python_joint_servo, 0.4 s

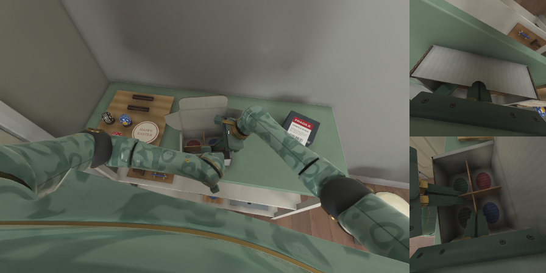R joints 39 5 -59 63 84 -81 -47, 410 52 42, -13 48 -86, 95 32 3, 2. L joints 37 21 -91 100 37 -110 -38, 362 88 38, 54 19 -82, -32 95 1, 2. Torso joints 484. Base. Head 15 60. Camera 91 17 665, 48 13 -87, 26 -97 0
right.servo_j([0.678, 0.087, -1.023, 1.106, 1.469, -1.408, -0.817])
right.gripper.move(0.002)
left.servo_j([0.652, 0.364, -1.594, 1.749, 0.643, -1.916, -0.669])
left.gripper.move(0.002)
torso.move(0.484)
base.move(0.000, 0.000, 0.000)
head.move(0.260, 1.048)

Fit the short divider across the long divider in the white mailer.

right.servo_j([0.691, 0.073, -1.019, 1.070, 1.496, -1.430, -0.819])
right.gripper.move(0.004)
left.servo_j([0.660, 0.369, -1.585, 1.740, 0.668, -1.883, -0.689])
left.gripper.move(0.004)
